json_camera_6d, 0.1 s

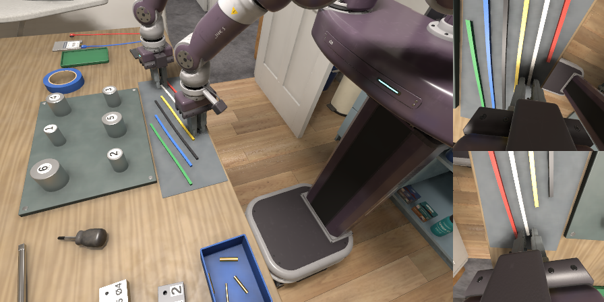R -221 -230 803, -6 64 77, -82 41 -41, 15. L -82 -63 676, -6 65 76, 84 -38 39, 16. Base. Camera 1317, 6 -64 -76
{"right": {"position": [-0.221, -0.230, 0.803], "rotation": [0.573, 0.653, -0.496, -0.817, 0.408, -0.408], "gripper": 0.015}, "left": {"position": [-0.082, -0.063, 0.676], "rotation": [-0.539, -0.659, 0.524, 0.840, -0.379, 0.388], "gripper": 0.016}, "base": [0.000, 0.000, 0.000]}

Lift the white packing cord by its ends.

{"right": {"position": [-0.222, -0.228, 0.806], "rotation": [0.580, 0.648, -0.493, -0.812, 0.414, -0.411], "gripper": 0.015}, "left": {"position": [-0.083, -0.061, 0.679], "rotation": [-0.539, -0.659, 0.524, 0.840, -0.378, 0.389], "gripper": 0.016}, "base": [0.000, 0.000, 0.000]}
